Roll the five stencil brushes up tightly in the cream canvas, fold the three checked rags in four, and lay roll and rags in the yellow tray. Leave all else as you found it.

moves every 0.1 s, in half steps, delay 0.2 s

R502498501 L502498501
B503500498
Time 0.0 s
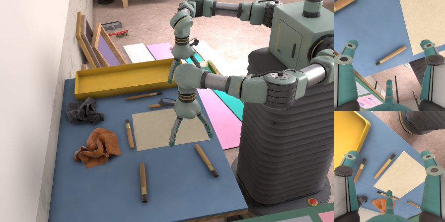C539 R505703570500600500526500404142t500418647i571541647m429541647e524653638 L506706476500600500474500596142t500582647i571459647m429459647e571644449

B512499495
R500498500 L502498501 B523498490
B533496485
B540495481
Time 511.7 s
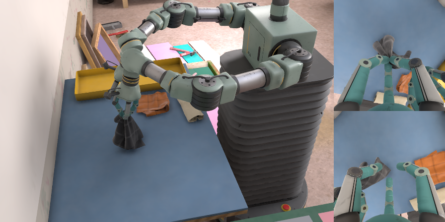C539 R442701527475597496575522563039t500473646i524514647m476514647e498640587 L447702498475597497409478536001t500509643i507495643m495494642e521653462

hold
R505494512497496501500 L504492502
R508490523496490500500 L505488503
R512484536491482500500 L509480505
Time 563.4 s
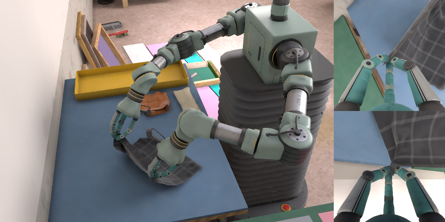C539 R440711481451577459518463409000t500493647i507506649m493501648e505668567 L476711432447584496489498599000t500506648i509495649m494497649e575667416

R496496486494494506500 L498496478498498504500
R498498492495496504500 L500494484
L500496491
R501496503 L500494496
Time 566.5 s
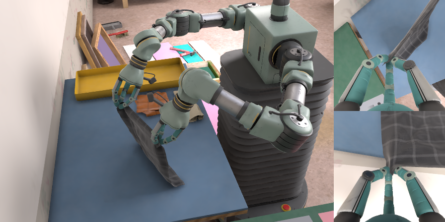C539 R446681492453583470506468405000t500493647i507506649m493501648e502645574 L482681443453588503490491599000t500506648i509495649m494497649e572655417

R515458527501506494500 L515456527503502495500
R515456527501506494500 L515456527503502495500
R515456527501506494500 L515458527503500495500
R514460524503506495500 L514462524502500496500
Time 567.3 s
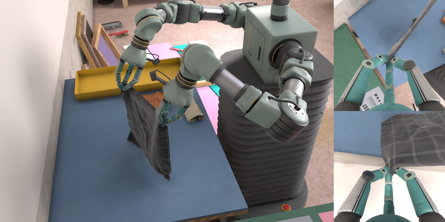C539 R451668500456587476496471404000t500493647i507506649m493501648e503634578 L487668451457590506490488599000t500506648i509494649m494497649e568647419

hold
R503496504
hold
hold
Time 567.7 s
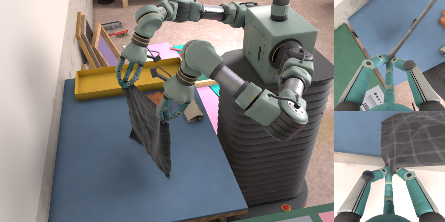C539 R451666501457587476496471404000t500493647i507506649m493501648e503632578 L487666452457590506490488599000t500506648i509494649m494497649e568646419

hold
hold
hold
hold
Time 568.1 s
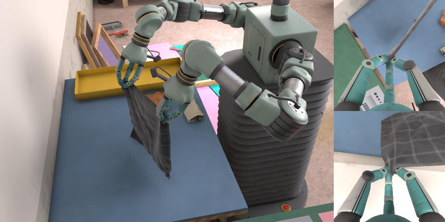C539 R451666501457587476496471404000t500493647i507506649m493501648e503632578 L487666452457590506490488599000t500506648i509494649m494497649e568646419

hold
hold
hold
hold
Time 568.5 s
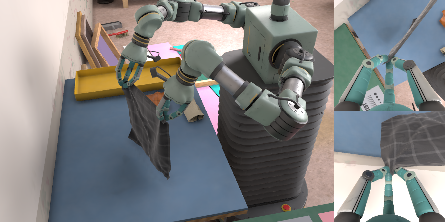C539 R451666501457587476496471404000t500493647i507506649m493501648e503632578 L487666452457590506490488599000t500506648i509494649m494497649e568646419

hold
hold
hold
hold
hold
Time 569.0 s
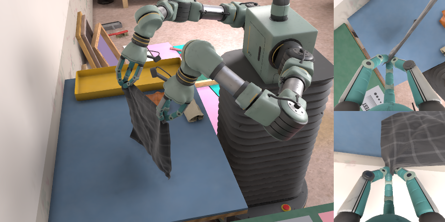C539 R451666501457587476496471404000t500493647i507506649m493501648e503632578 L487666452457590506490488599000t500506648i509494649m494497649e568646419

hold
hold
R504504505 L504502505501500498500
R507510508500502500500 L505510507
R510520510 L509518509502502496500
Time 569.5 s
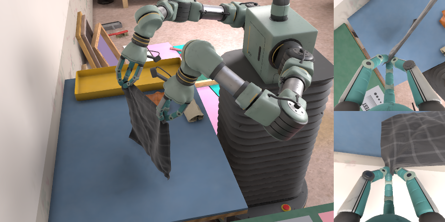C539 R451666501457587476496471404000t500493647i507506649m493501648e503632578 L487666452457590506490488599000t500506648i509494649m494497649e568646419

R513526514 L511524513501502494500
R520528518499500497500 L520526518
R526528523 L526526523501500494500
R530522528500500496500 L531522526503500495500
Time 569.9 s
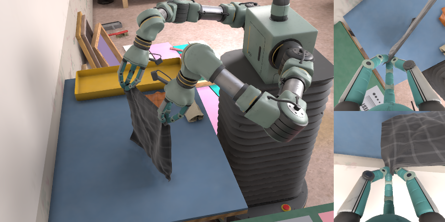C539 R453670502457587476495472404000t500493647i507506649m493501648e502634581 L489670453460591508490488599000t500506648i509494649m494497649e568647419

R536516529501500494500 L535516528503500495500
R536512529502500492500 L538512530503500495500
R538512530502500492500 L538510530503502495500
R538510530502500492500 L538510530505502496500
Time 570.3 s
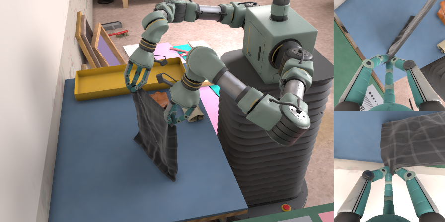C539 R458674506459588477494472404000t500493647i507506649m493501648e499636587 L494674458463592509490487599000t500506648i509494649m494497649e569649418

R538510530499500493500 L538510530505502496500
R537512532499498493500 L536512529503500495500
R536516531501498494500 L536514529503500495500
R533520527501498494500 L533520527503500495500
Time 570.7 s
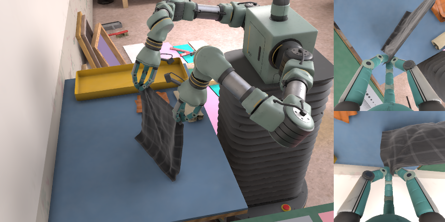C539 R464677510463590477493473404000t500493647i507506649m493501648e498637592 L500677462465593511490485598000t500506648i509494649m494497649e572650417

R531524526501496494500 L532524525503502495500
R530528524501496494500 L529528523
R529530523501496494500 L529530523503502495500
R527532522503496495500 L526532523503500495500
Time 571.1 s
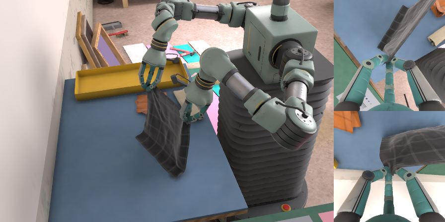C539 R470681516467592477494473404000t500493647i507506649m493501648e496639598 L507681467469594513490483598000t500506648i509494649m494497649e573652417

R526532523503494495500 L527532522501500494500
R526532523 L527532522501500494500
R526532523500496496500 L527532522501502494500
R527532522500496496500 L527532522503502495500
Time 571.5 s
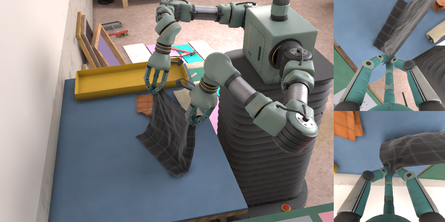C539 R474687519470593477495475403000t500493647i507506649m493501648e495643602 L511687470471595514490483598000t500506648i509494649m494497649e575654416

R527534522501494494500 L527532522503500495500
R527534522501494494500 L527532522503500495500
R527532522501494494500 L527532522
R526532523 L527532522500502496500
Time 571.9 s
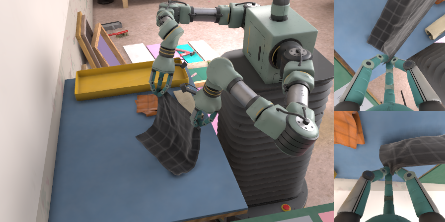C539 R480694523474594477498476403000t500493647i507506649m493501648e494647606 L516694474475596515490481598000t500506648i509494649m494497649e576657416

R526532523500496496500 L527532522501502494500
R527532522500494496500 L527532522
R527532522500494496500 L527532522503500495500
R527532522500494496500 L527532522503500495500
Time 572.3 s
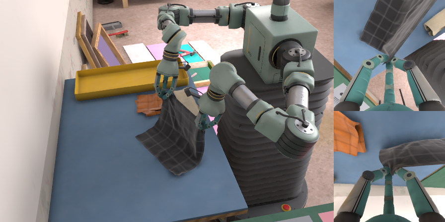C539 R484700526477595477500476403000t500493647i507506649m493501648e494652609 L520700478478596516490481598000t500506648i509494649m494497649e576660415

R527532522502496496500 L527532522503500495500
R522528521502496496500 L524528518
R520524518502496496500 L521522516502500496500
R516518513 L516516513
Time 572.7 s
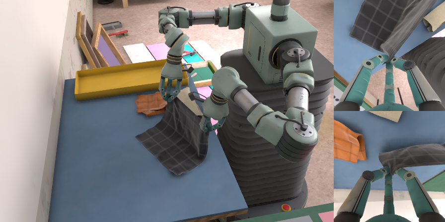C539 R489706530480595477502477403000t500493647i507506649m493501648e493657613 L525706481481597518489480597000t500506648i509494649m495497649e577662415

R512512511499498497500 L512512511
R507506508 L508506507499502497500
hold
hold
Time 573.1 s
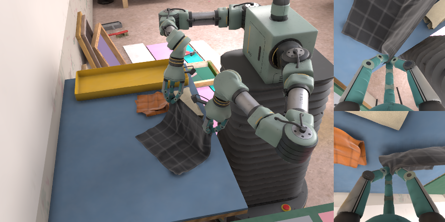C539 R491710532483596477504477403000t500493647i507506649m493501648e493660615 L528710483483597519489479597000t500506648i509494649m495497649e577664415

L502498501500500500500
hold
R502498501
R496498498 L496496498
R490496492 L489496494498500499500
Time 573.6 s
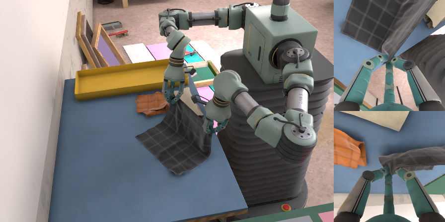C539 R491710532483596476504477403000t500493647i507506649m493501648e494660615 L528710483484597518490480597000t500506648i509494649m495497649e577664416

R480496487500498500500 L480496487497500496500
R472496480 L472496480496498495500
R468498475 L466498475496498495500
R464500474501498498500 L461500472496500495500
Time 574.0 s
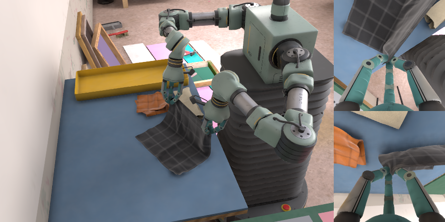C539 R490710531483596476504477403000t500493647i507506649m493501648e493660614 L526710482484597518489480597000t500506648i509494649m495497649e576664416

R463504473500500496500 L461504472497500494500
R461508472500500496500 L461508472497500494500
R461512472500500496500 L461510472497500494500
R463512473501498494500 L461512472497500494500
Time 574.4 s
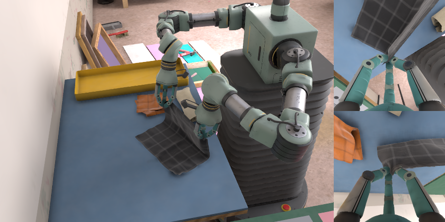C539 R483711526485596477504477403000t500493647i507506649m493501648e493660609 L519711477488598516488483598000t500506648i509494649m495497649e573664417

R462516474501498494500 L463516473497500494500
R463518475501500494500 L462518474497500494500
R465524476501500494500 L463524475497500494500
R467526477503500495500 L467528477497500494500
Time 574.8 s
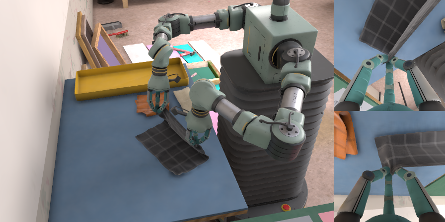C539 R476713520489597478504478403000t500493647i507506649m493501648e494661603 L512713471492599514488485598000t500506648i509494649m495497649e569664418

R470530479503500495500 L469530478498500492500
R470532479505500496500 L470532479498500492500
R473534478506500494500 L470532479498502492500
R473534478504498493500 L472534480497502494500
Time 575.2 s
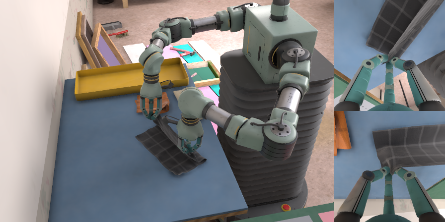C539 R469718516493598479503479402000t500493647i507506649m493501648e495664595 L505719467497599513487487598000t500506648i509494649m495497649e565666420

R472534480504498493500 L472536480499500493500
R474536481504500493500 L474536481499500493500
R477532483506500494500 L476532485500500491500
R482528488506500494500 L482526488499500493500
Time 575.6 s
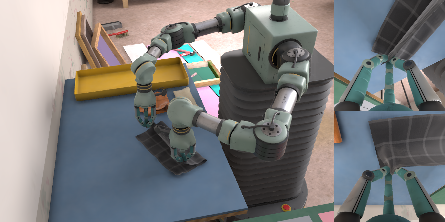C539 R464725511497598482503482402000t500493647i507506649m493501648e497666586 L500725462502599512487489599000t500506648i509494649m495497649e561667422

R487518491505500496500 L487520491501500494500
R491514495502500496500 L492514493
L495506497
R501502503500500500500
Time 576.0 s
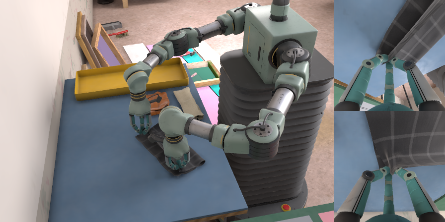C539 R460731509501599485502485401000t500493647i507506649m493501648e501668574 L496731460507599512487489599000t500506648i509494649m495497649e557669425

hold
hold
R504496505
L504498502
